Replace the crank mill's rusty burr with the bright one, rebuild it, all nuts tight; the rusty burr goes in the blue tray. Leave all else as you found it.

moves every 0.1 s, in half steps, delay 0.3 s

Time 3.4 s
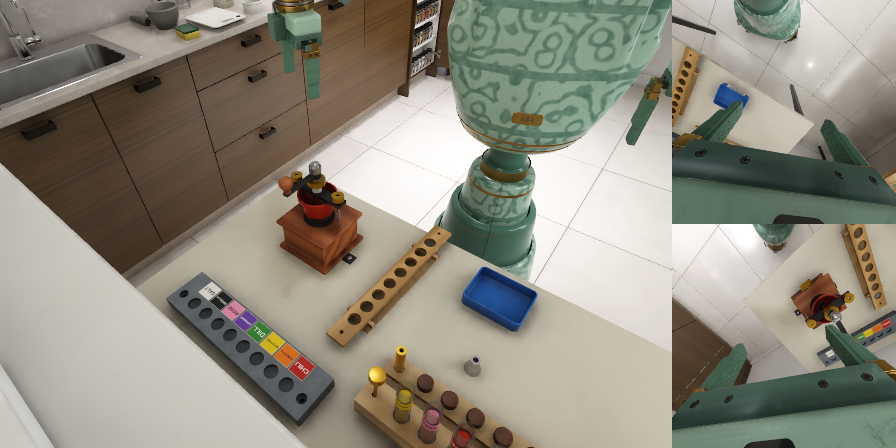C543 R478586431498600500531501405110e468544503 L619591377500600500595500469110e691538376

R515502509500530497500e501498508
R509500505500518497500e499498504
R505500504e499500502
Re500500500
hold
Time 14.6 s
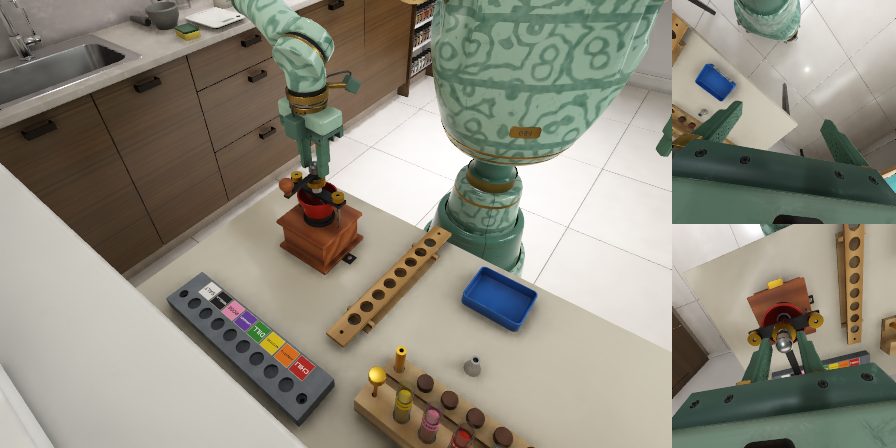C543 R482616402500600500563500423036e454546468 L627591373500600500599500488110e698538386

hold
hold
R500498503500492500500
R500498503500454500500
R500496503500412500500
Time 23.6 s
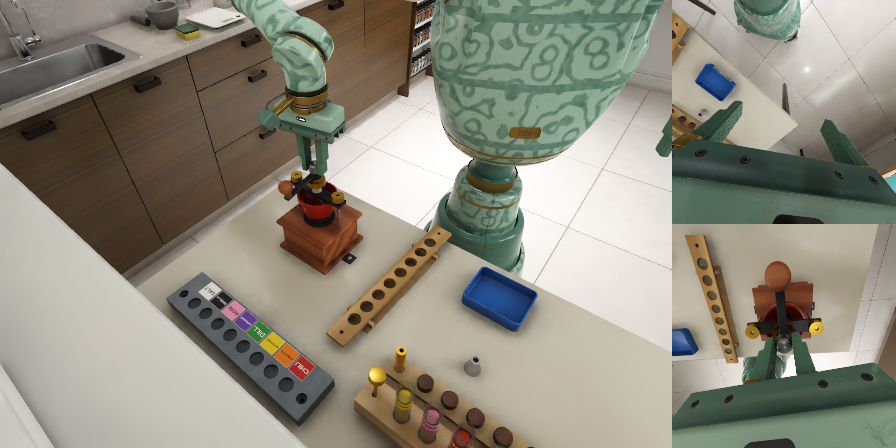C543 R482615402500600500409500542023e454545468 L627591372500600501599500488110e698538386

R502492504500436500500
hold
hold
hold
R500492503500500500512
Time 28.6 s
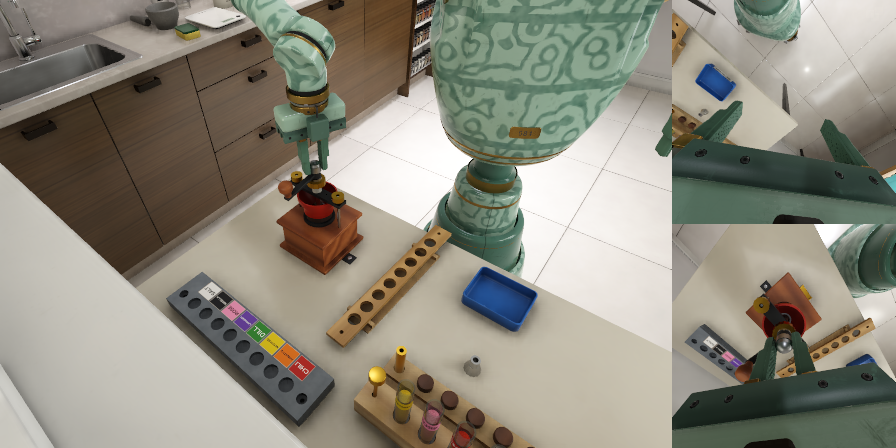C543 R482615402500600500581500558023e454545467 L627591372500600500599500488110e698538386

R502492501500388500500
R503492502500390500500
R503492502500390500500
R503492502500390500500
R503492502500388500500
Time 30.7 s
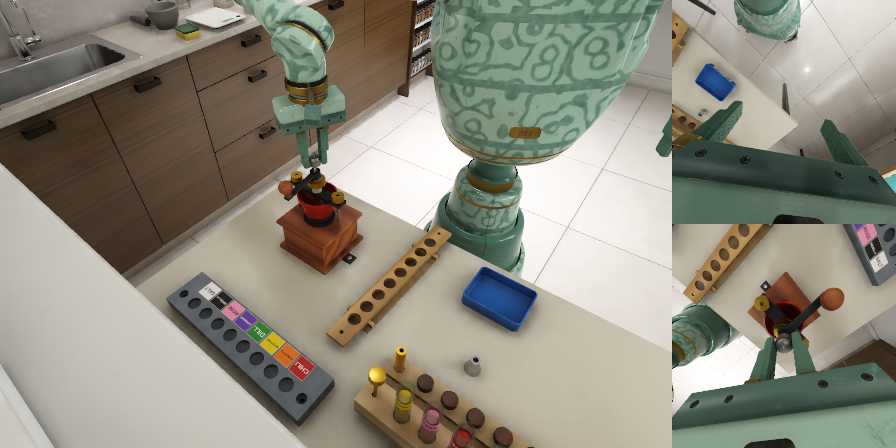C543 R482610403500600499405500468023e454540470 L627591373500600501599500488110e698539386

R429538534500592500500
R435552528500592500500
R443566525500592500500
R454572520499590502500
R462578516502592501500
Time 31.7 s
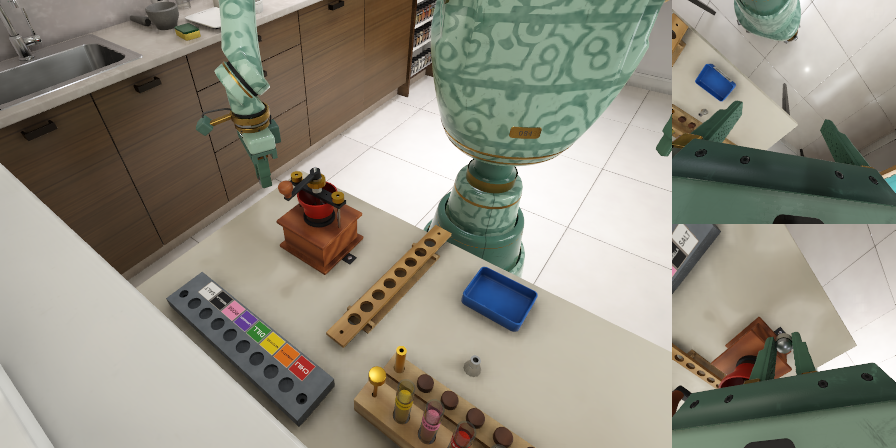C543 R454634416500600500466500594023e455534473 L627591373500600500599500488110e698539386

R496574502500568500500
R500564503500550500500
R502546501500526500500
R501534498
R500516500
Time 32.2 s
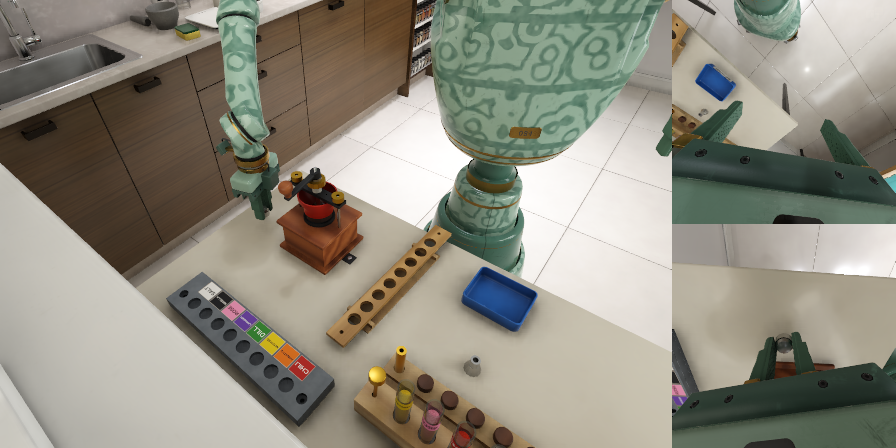C543 R451659417500600500547500588023e454552468 L627591373500600500599500488110e698538386

hold
hold
hold
R500500500
R500502500
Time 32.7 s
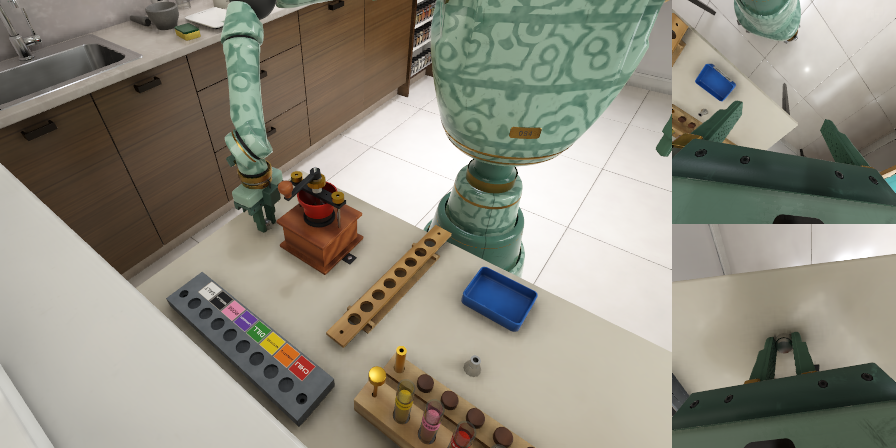C543 R451665417500600500553500585023e454556467 L627591373500600500599500488110e698538386

hold
R500502500500500500512
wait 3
R500496500
R502478501
R503454500500504500500
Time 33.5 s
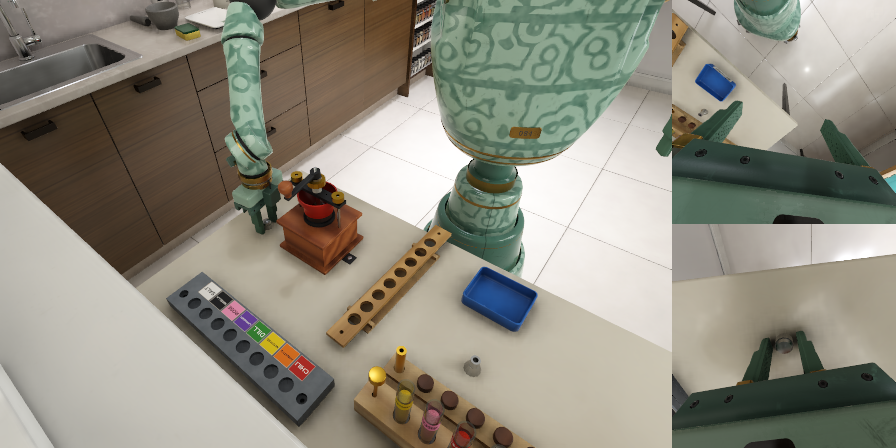C543 R451665417500600500553500585035e454557467 L627591373500600500599500488110e698538386

R503424500500528500500
R504402498500554500500
R509394495500568500500
R517390491500576500500e509430522
R525392487501578498500
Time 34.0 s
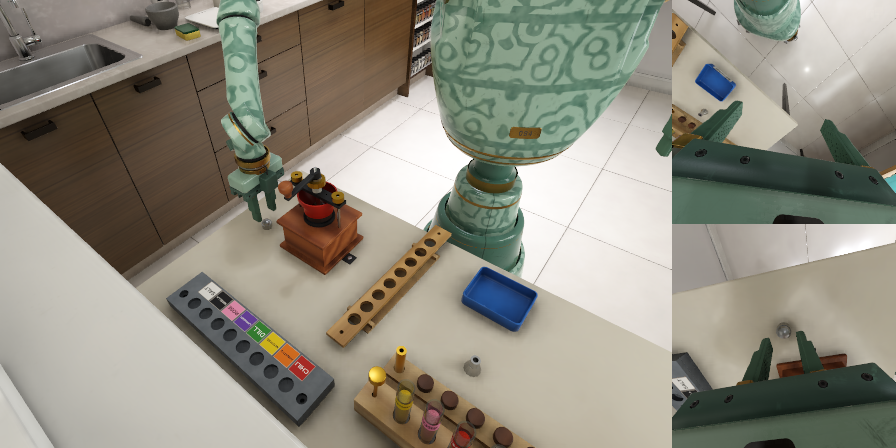C543 R451653417499600500565500576035e454549469 L627591373500600500599500488110e698538386

R533396480501580498495
R544404473501580498500
R552412465501578498500
R564426456501576498500
R575444452501576498500e490530474
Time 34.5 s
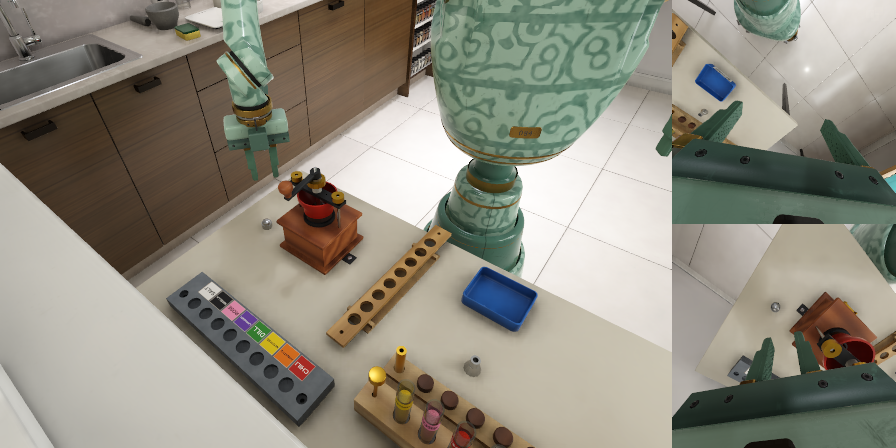C543 R457624413499600500599501514030e456530474 L627591373500600500599500488110e698538386

R575472452501570498500e482572468
R564498456498558499500e482624464
R539524472498540499500e490630480
R517542485498522499500e500594490
R505542496500510500500
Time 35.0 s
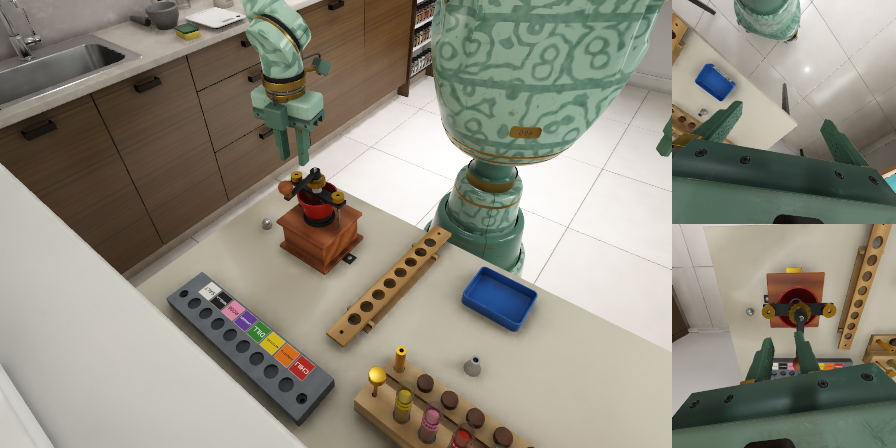C543 R475609401499600501586501449030e455534469 L627591373500600500599500488110e698538386

R503528500
R500516500
R500508500500500500470
hold
R500500500
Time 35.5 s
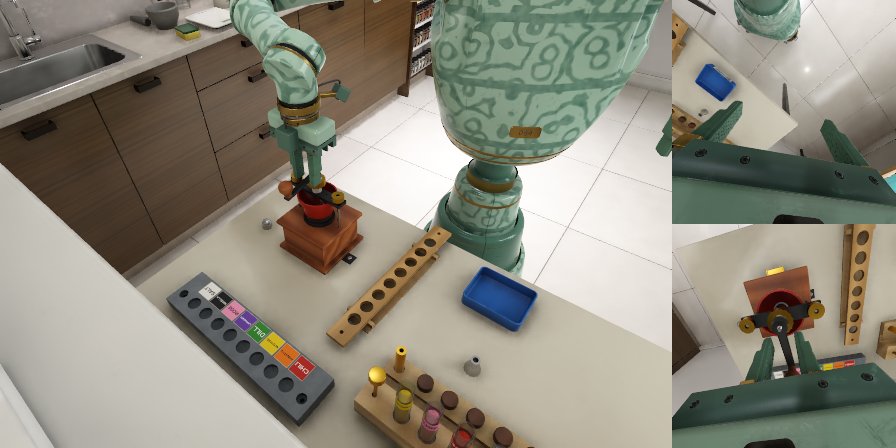C543 R479618398500600501577501436030e454556466 L627591373500600500599500488110e698538386

hold
hold
hold
R502478501
R502454501
R502428501
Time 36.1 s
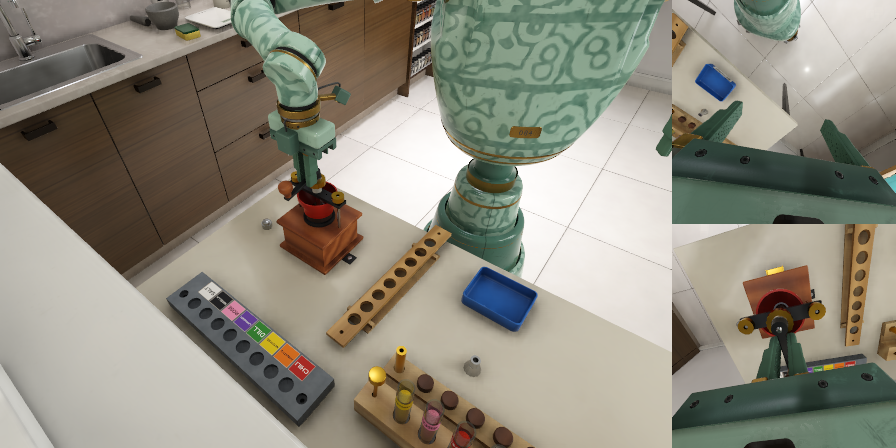C543 R479619398500600501577501436011e454557466 L627591373500600500599500488110e698538386

R500406503
R500396503
R499394504
R496396505
R498402503
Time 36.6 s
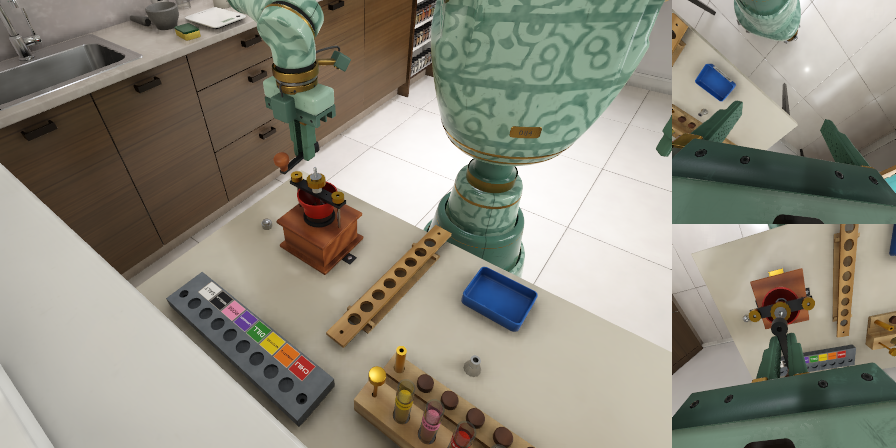C543 R479598398500600500577500436011e454548466 L627591373500600500599500488110e698538386

R499432502
R499462502
R499478502500502500500
R500480500500502500500
R502480501
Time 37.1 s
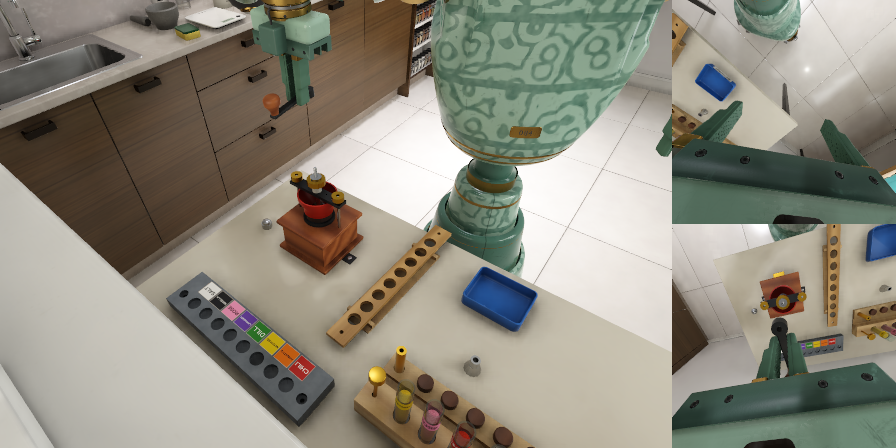C543 R479577398500600500577500437011e454550460 L627591373500600500599500488110e698538386

R502480501
R502480501
R502480501
R502480501500500497500
R500480500
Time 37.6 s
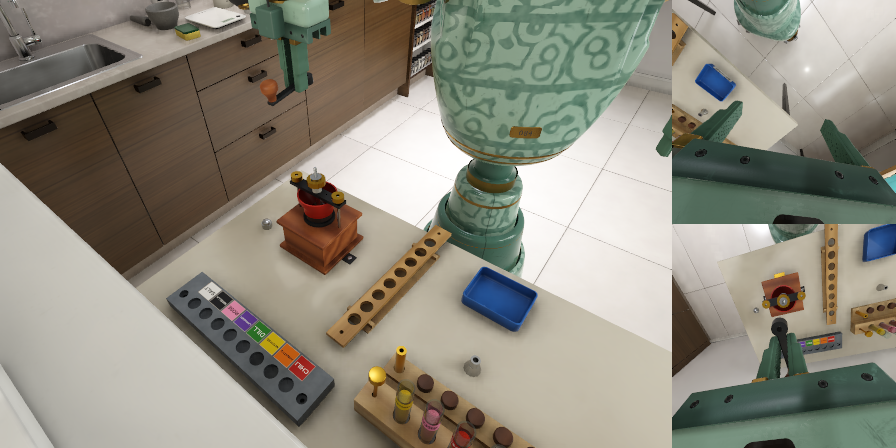C543 R479572398500600500577501436011e454547459 L627591373500600500599500488110e698538386

R501482498
R504482498
R504482498
R503480500500500497500
R501480498e505468506
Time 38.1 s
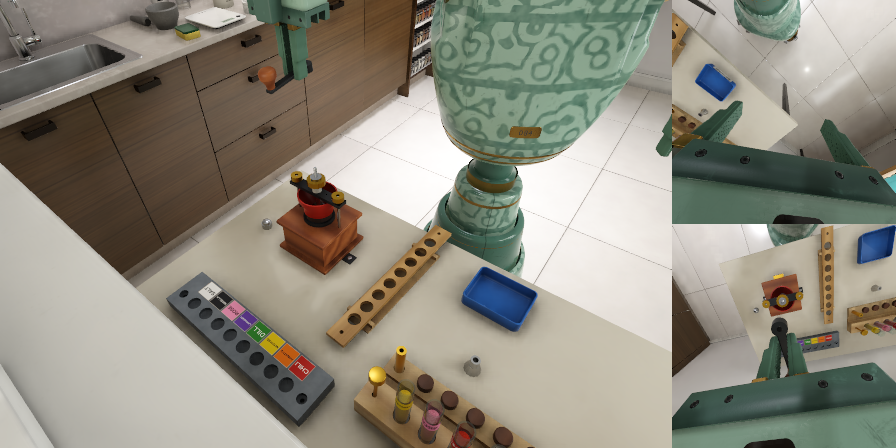C543 R479566398500600500577500436011e454541460 L627591373500600500599500488110e698538386

R502480494e505466504
R503484470499502502500e509456482
R506490439500504500500
R509512419500506500500
R511540413499508502500
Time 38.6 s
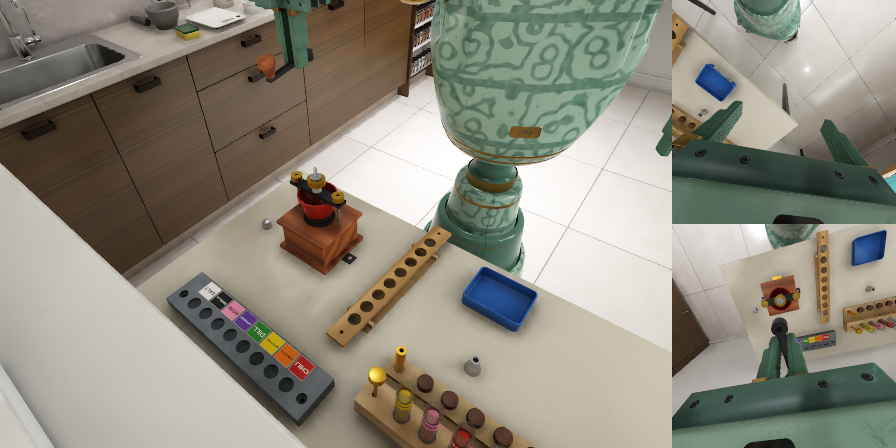C543 R479561395500600500576500435011e455532459 L627591373500600500599500488110e698539386

R510564422497510500500
R508578433497510500500
R506590446498510499500
R505596458498510499500
R504602468497508500500
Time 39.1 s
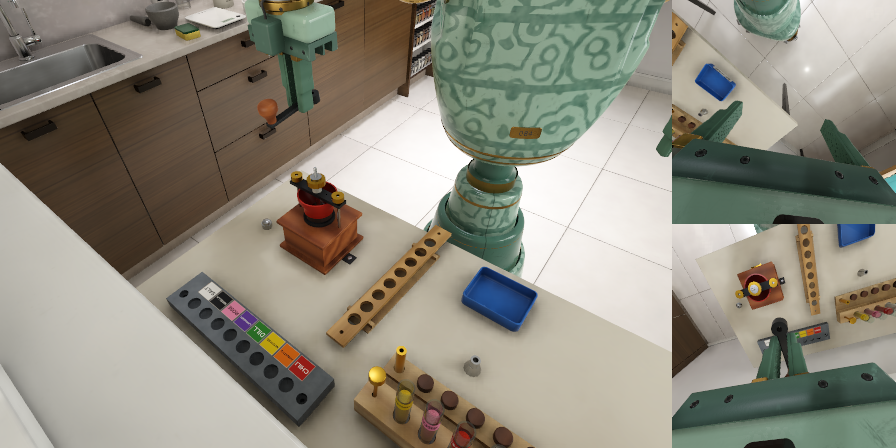C543 R481573374499600501571501430011e459526443 L627591373500600500599500488110e698538386

R504604478497508500500
R504606485498510499500
R502608491498510499500
R501608498
R502608501500504500500
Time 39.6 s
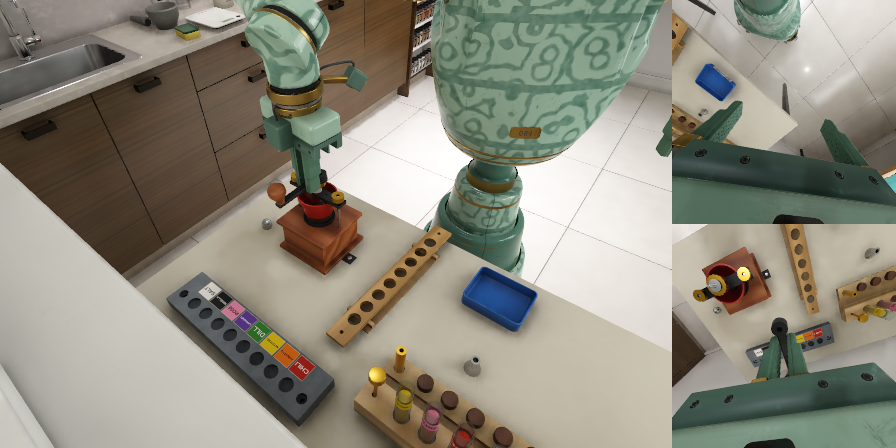C543 R482598366500600501566501425011e460533435 L627591373500600500599500488110e698538386

R500608503500504500500
R502608504
R502608504e512542474
R502608504e516542472
R500606503
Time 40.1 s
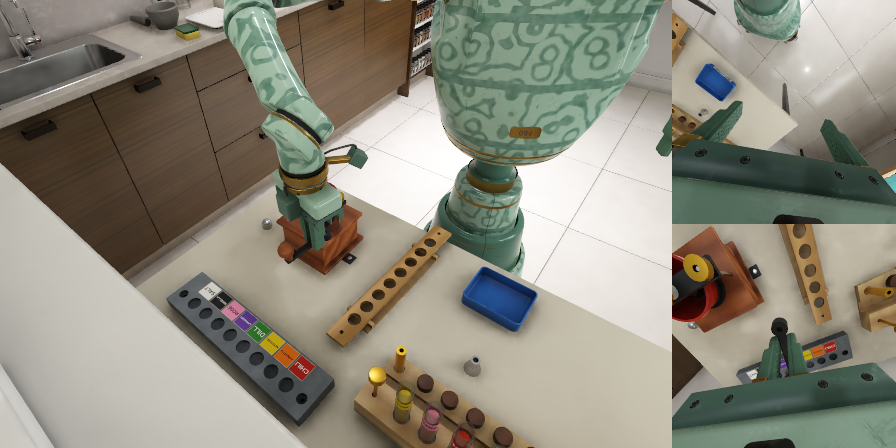C543 R482630365500600501563501422011e462546428 L627591372500600500599500488110e698538386

R500602503
R502590504
R502572504497502500500
R500552503
R500536503
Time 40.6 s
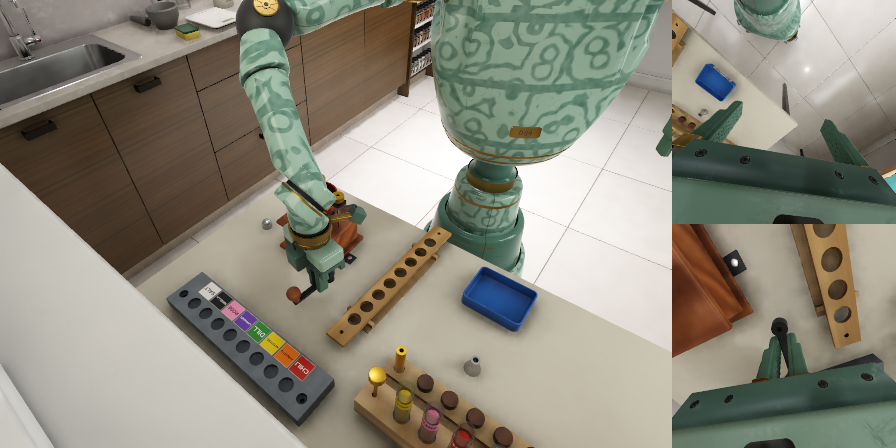C543 R482658365500600501563501423011e468559421 L627591373500600500599500488110e698538386

R500522503
hold
hold
R501522506
hold
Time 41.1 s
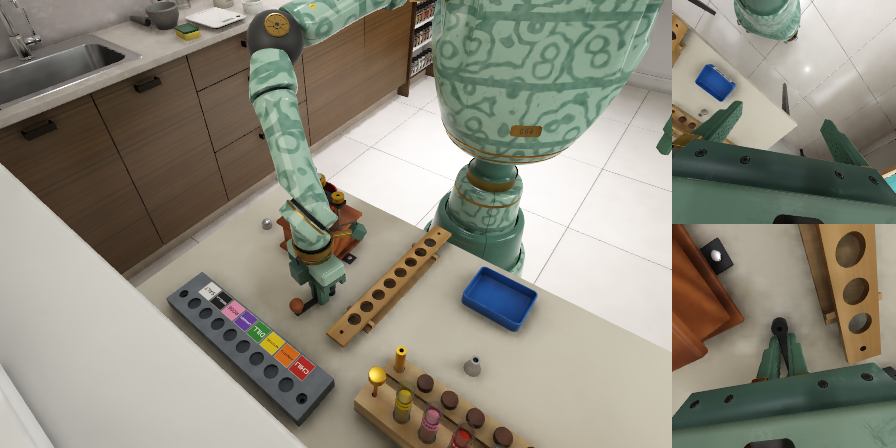C543 R482663364500600499563500422011e469562420 L627591373500600500599500488110e698538386

hold
R501514506
R502506504503500500519
R502504504
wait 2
R499498504
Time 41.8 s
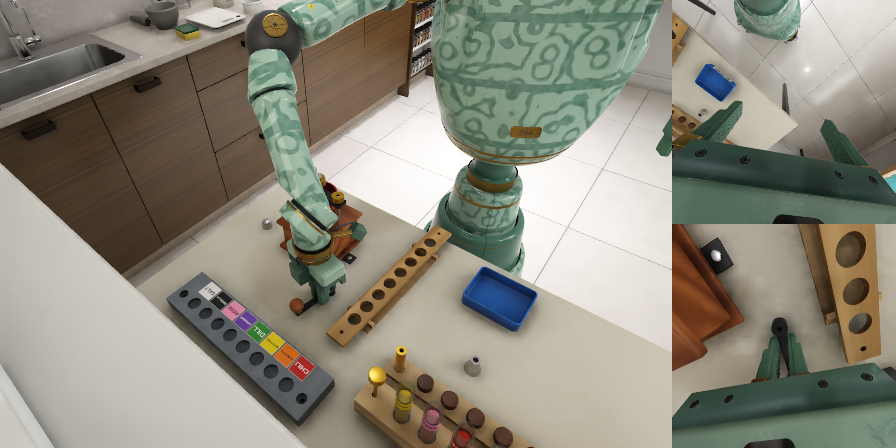C543 R483663364499600500563500422030e469562419 L627591372500600501599500488110e698538386

R499484504
R500462503
R502434501501504498500e482458517
R502414504501506498500e479448521
R501404508500506500500
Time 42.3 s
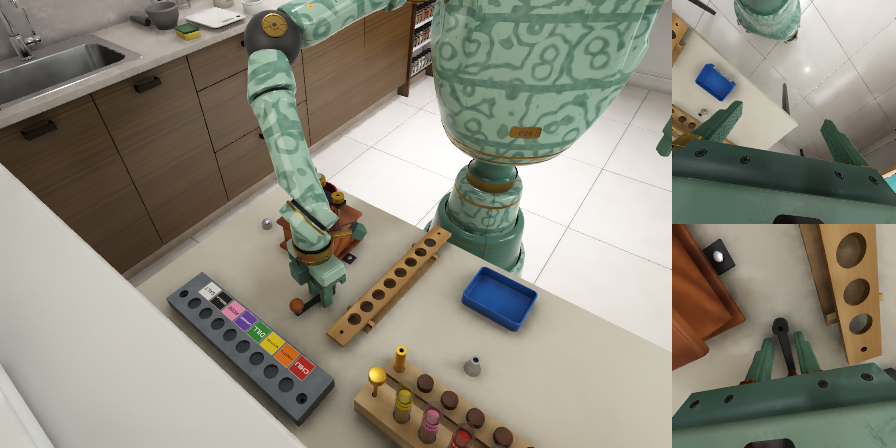C543 R482661365500600500563500422030e468560421 L627591372500600501599500488110e698538386

R501402516500508500500
R502402524501508498500
R501404531503508500503
R501410541502508501500
R501414551500508500500
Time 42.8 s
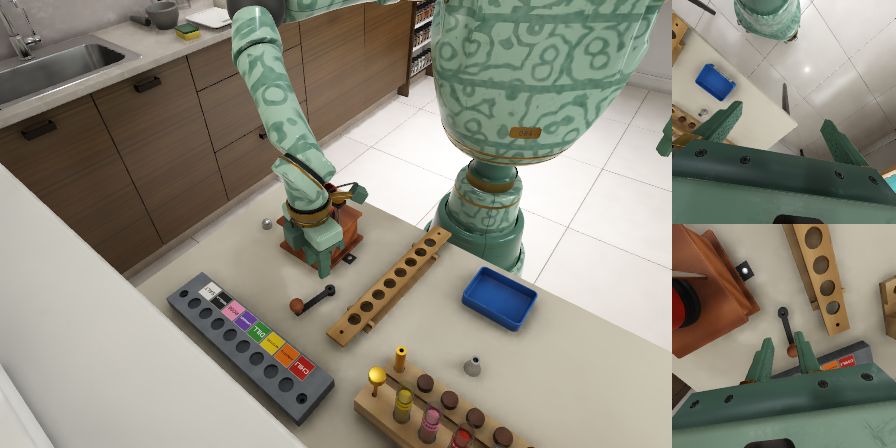C543 R482637367500600500558500418030e461547430 L627591373500600501599500488110e698538386

R500422563501508498500
R498432574503508500500
R501450581503508500500
R501464584502508501500
R500482576502506501500
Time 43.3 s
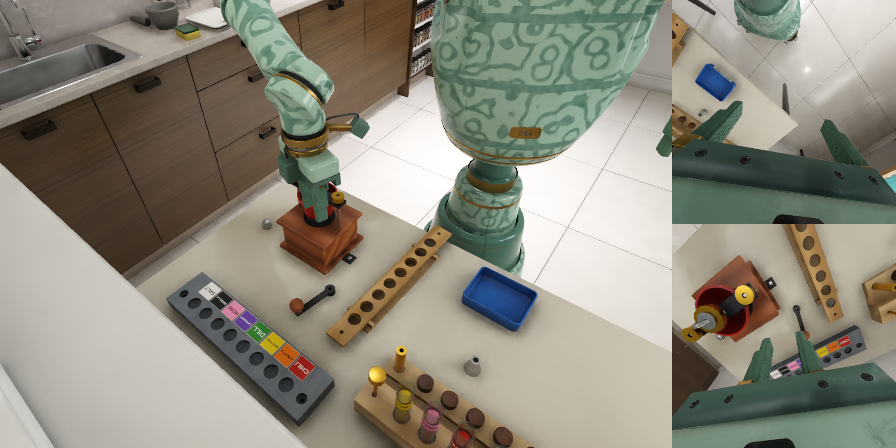C543 R482616379500600499552499415033e456542445 L627591373500600501599500488110e698538386

R501498564503506500500
R499510544
R499516527
R501510511500502500500
R500502503
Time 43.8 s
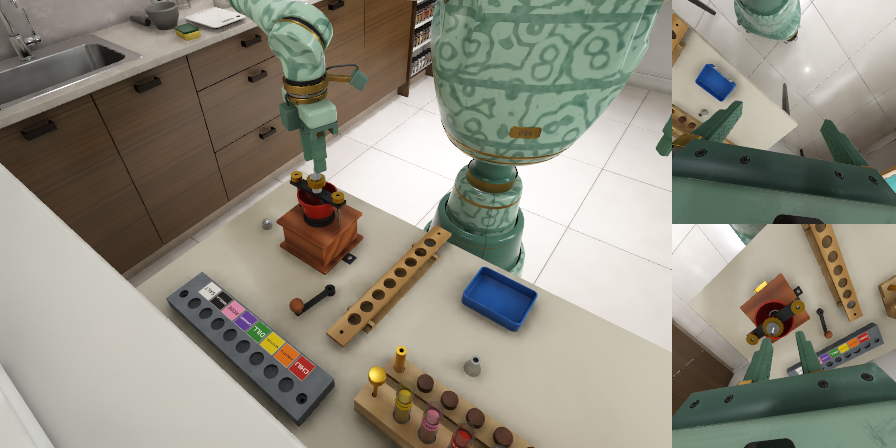C543 R482609400500600500546500411033e454548468 L627591373500600501599500488110e698539386

hold
hold
R497512500
R496524499
R496532499
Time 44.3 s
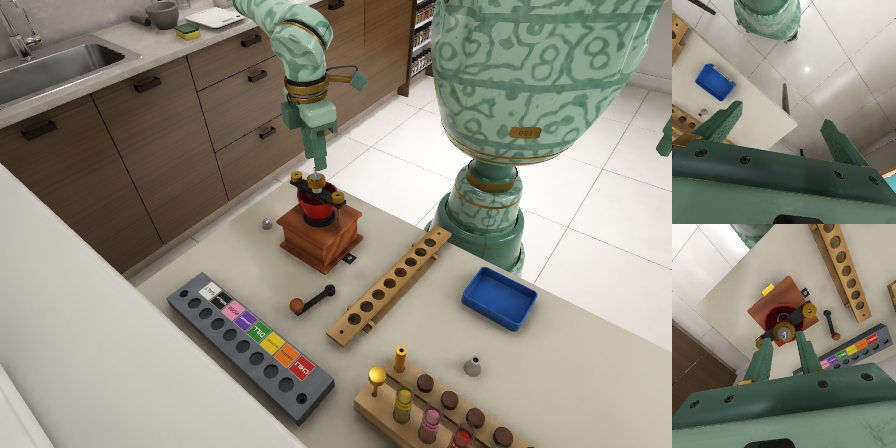C543 R482611402500600500545500411033e454549470 L627591373500600500599500488110e698538386

R497534500
R500526500
R502516501
R500508500
R500504500
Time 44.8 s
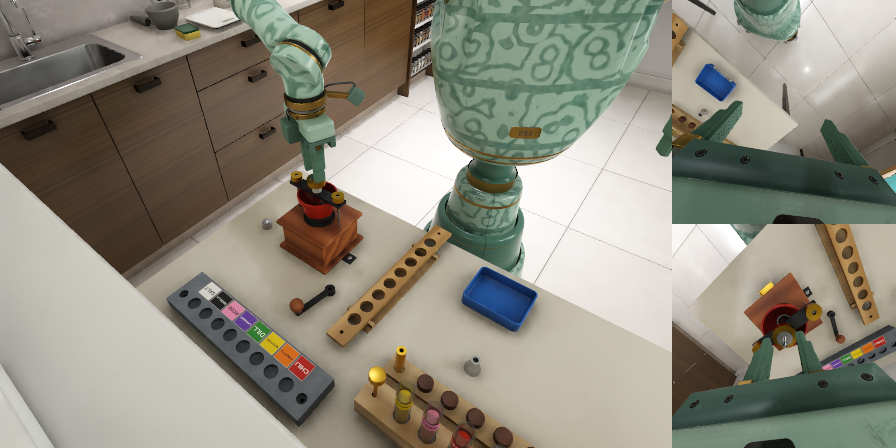C543 R481618402500600500545500411033e454549469 L627591373500600500599500488110e698538386

R500504500
hold
R500504500500500500467
hold
hold
hold
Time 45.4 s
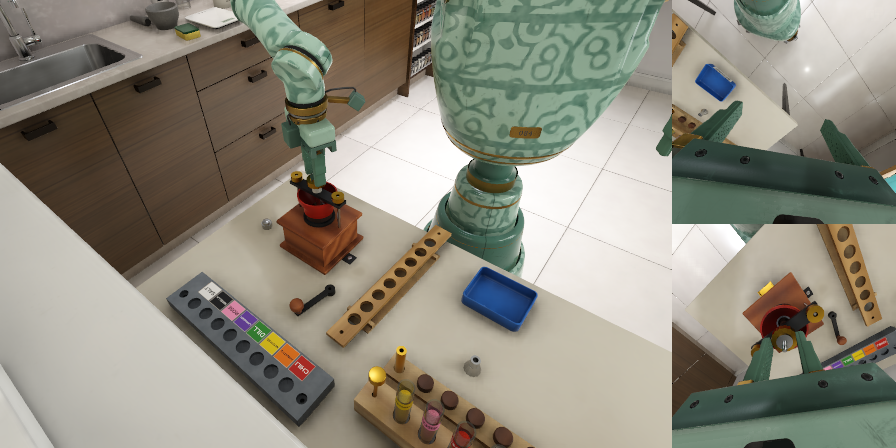C543 R481619402500600500545500411025e454549468 L627591373500600500599500488110e698538386

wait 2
R500484500
R499464502
R499454504
R497454510
R488466536502502501500
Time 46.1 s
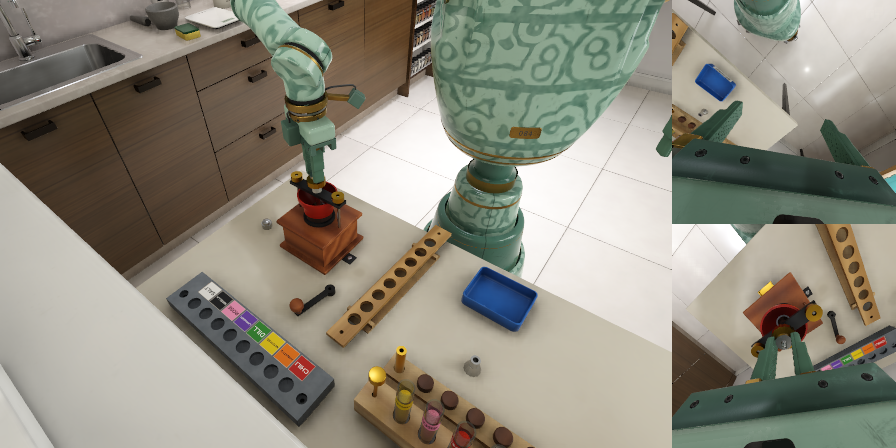C543 R481616402500600500545500411021e454549469 L627591372500600501599500488110e698539386

R478480561500504500500
R472498579500506500500e524542597
R469516590502508501500e536550601
R469534590502508501500e546548601
R468548584502508501500e552542596
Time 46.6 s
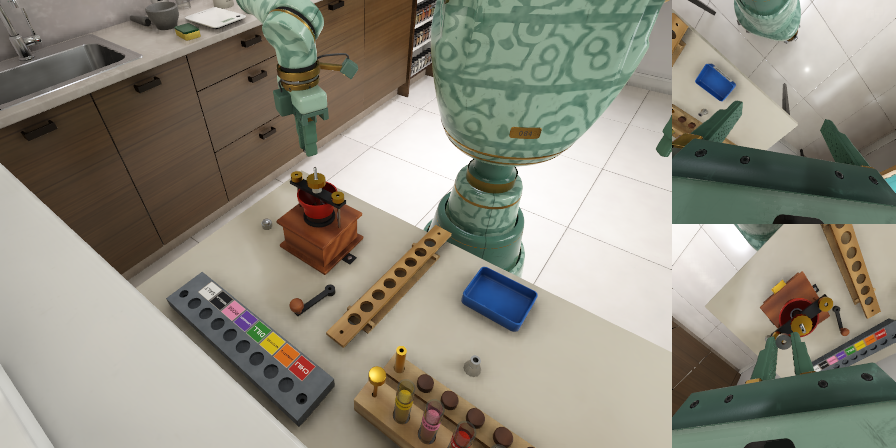C543 R477609414500600500543499410021e457554484 L627591373500600501599500488110e698538386

R471560576502508501500e556540581
R475570569502508501500e559546571
R481580558500506500500e556542555
R485588546499508502500e541522539
R486592535499508502500e517496521
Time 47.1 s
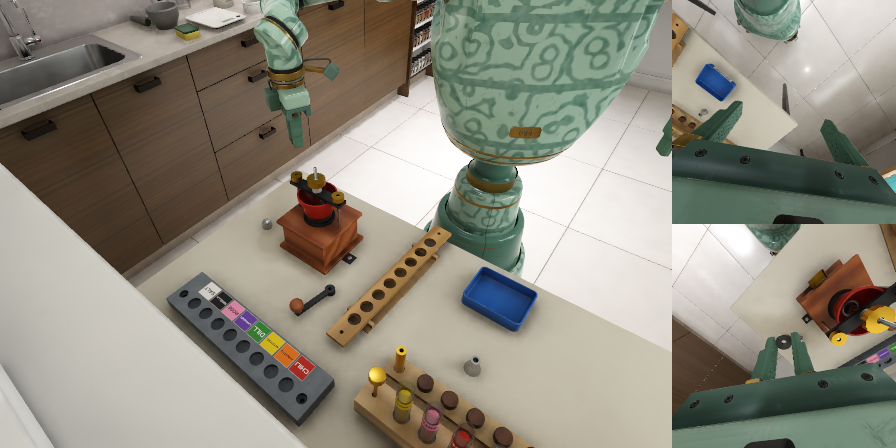C543 R470621434500600500537500407021e468565505 L627590373500600500599500488110e698538386

R489592527500508500500e496482505
R493594520500506500500e485484491
R496590512499506502500e480494480
R495572506499506502500e451458452
R496554502e418410409
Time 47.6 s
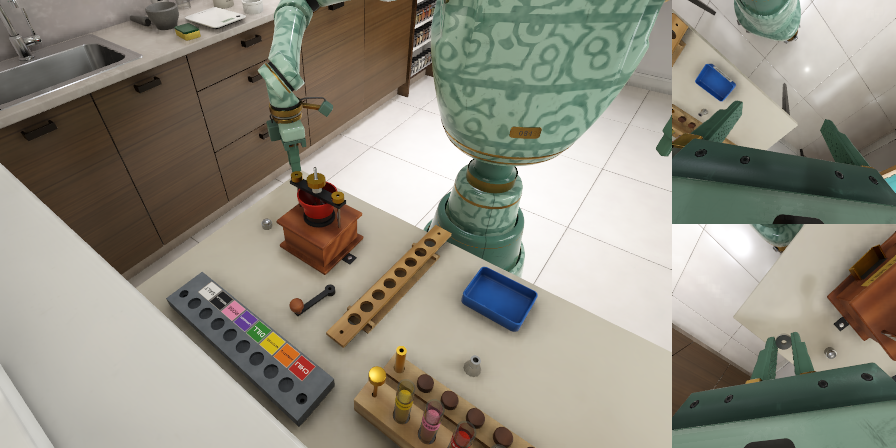C543 R466646445501600501530501405021e476568514 L627591373500600500599500488110e698539386

R503544500498502499500e423414393
R505536496500502497500e451454409
R504524498e474480442
R503510500e490490474
hold
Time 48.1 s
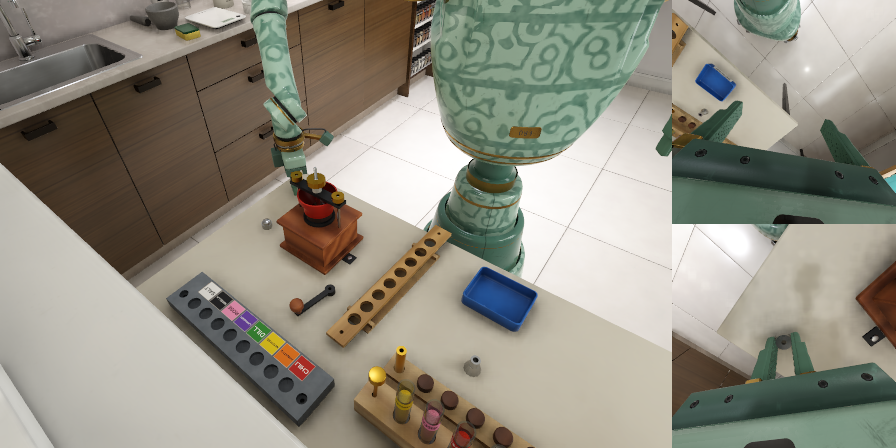C543 R465664446500600501528501404021e461554496 L627591372500600500599500488110e698538386

hold
hold
R502506501
R502502501500500497512
hold
hold
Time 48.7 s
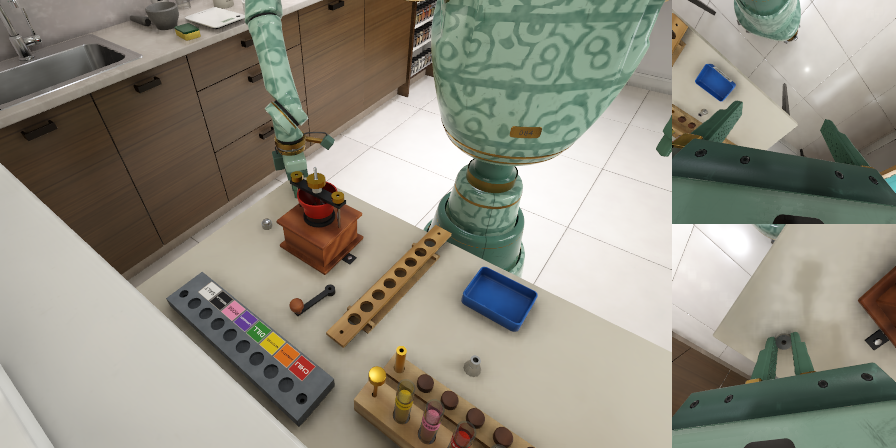C543 R465665446499600501528501404021e458551489 L627591373500600500599500488110e698539386

R502502501498502499500
R502498501e498498499
R500480503e503486510 Le498500499
R500456500e511476529
R500426497500504500500e517464541
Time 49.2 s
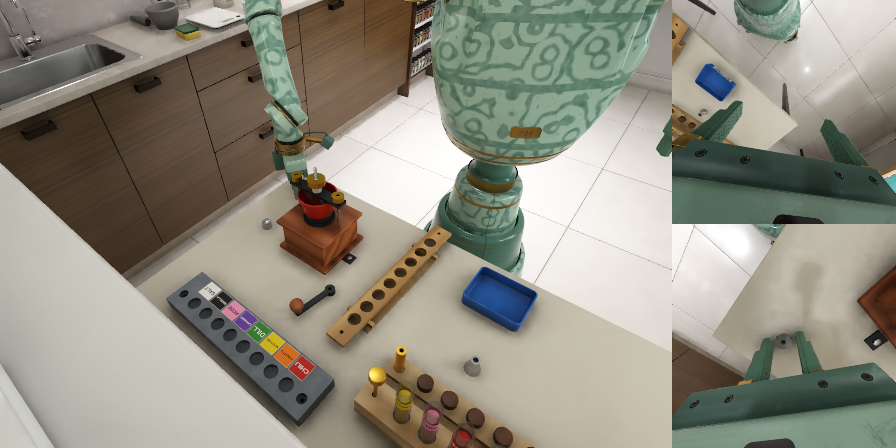C543 R465664446499600501527501404033e458551489 L627591373500600500599500488110e698538386

R500404493500506500500
R503396487500506500500
R506394479500508500500
R510398470502508501500e516480525
R515400461502508501514e507486510
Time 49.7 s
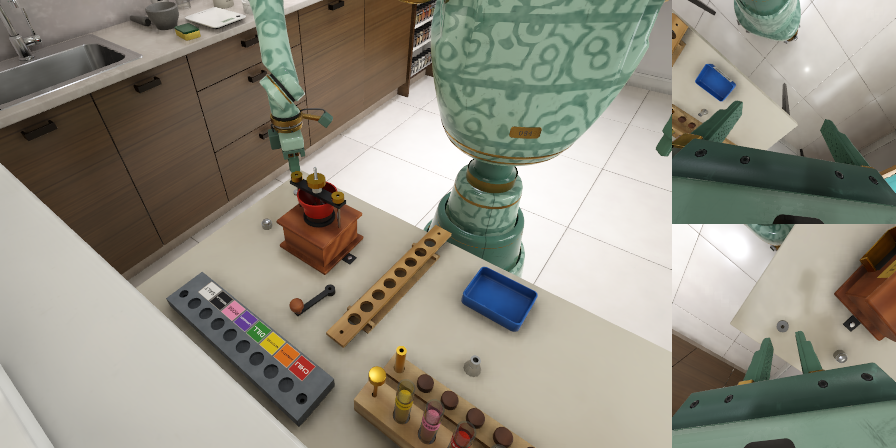C543 R466645444501600500523500403033e463542500 L627591373500600500599500488110e698538386

R520406447500508500500e496492489
R522416439500508500500e484496468
R528428428501508498500e473506446
R531438418501508498500e465514430
R531454410500508500500
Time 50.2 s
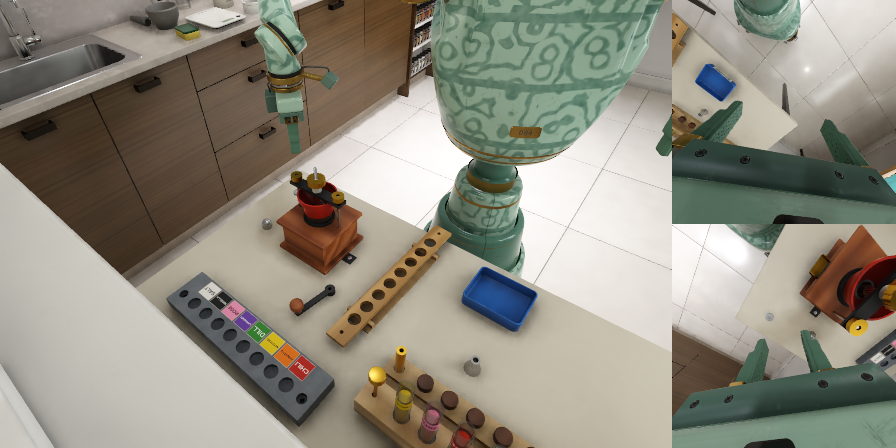C543 R470621434500600500516500401047e464538502 L627591373500600500599500488110e698538386

R531468410500508500500
R529484419500506500500
R524498433500506500500
R517510455
R510514475497502500500
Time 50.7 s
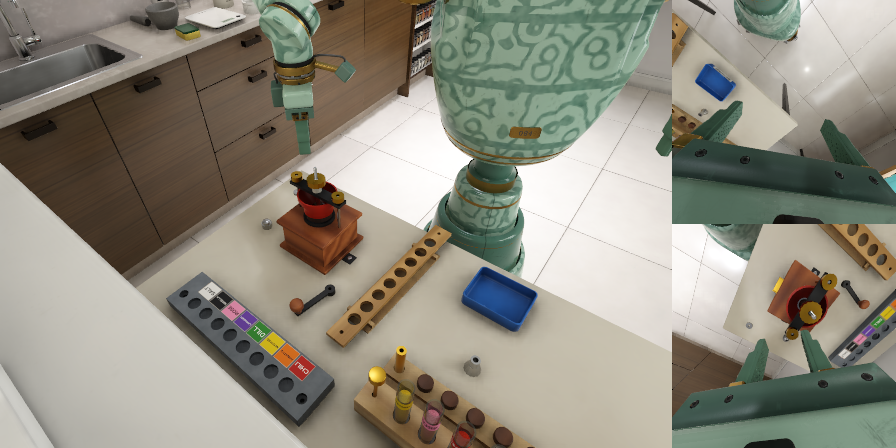C543 R479608409500600501508501400047e455543478 L627591372500600500599500488110e698538386

R504510488
R502502497
R500498500500500500500
hold
hold
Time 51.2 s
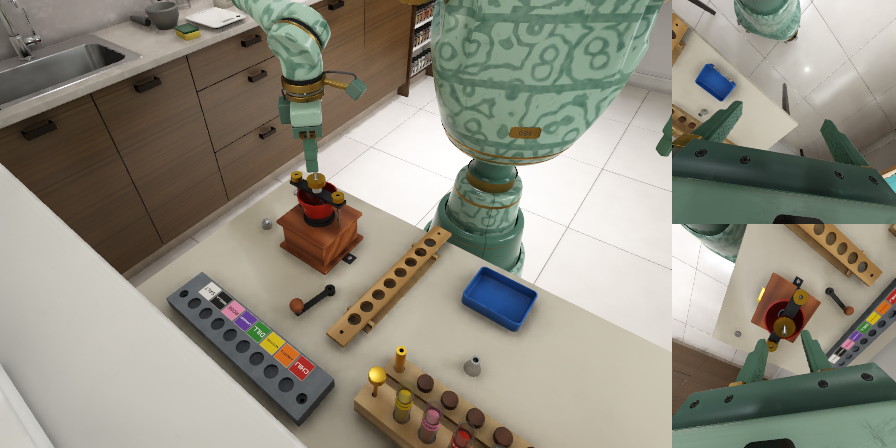C543 R481610402500600500506500400047e454546469 L627591373500600500599500488110e698538386

R502514501
R504532501
R504542501
R502544501
R500534500
R500522500
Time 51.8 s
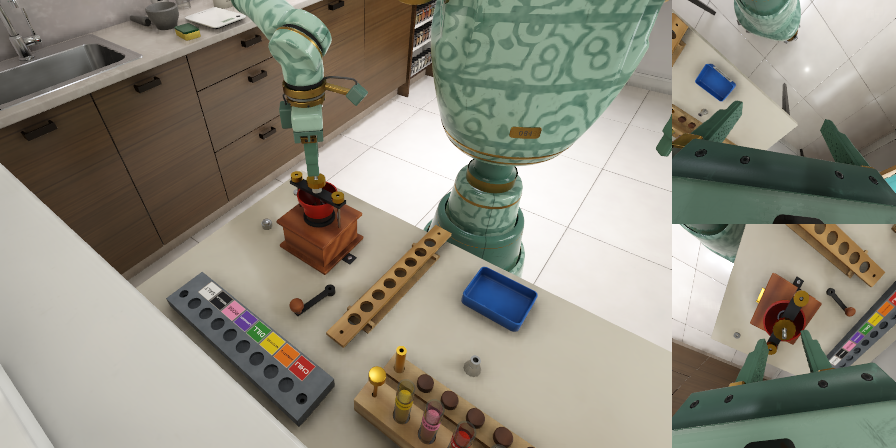C543 R482615402500600501506501400047e454547468 L627591373500600500599500488110e698539386

R502512501
R502506501
hold
hold
R500498500500500500460
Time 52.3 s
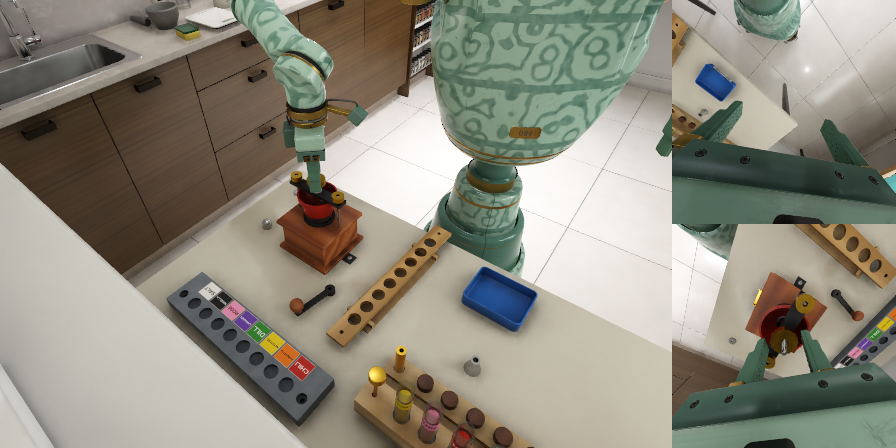C543 R482622402500600501506500400047e454549467 L627591373500600500599500488110e698539386

R500498500500500500460
R500500503500500500466
hold
hold
hold
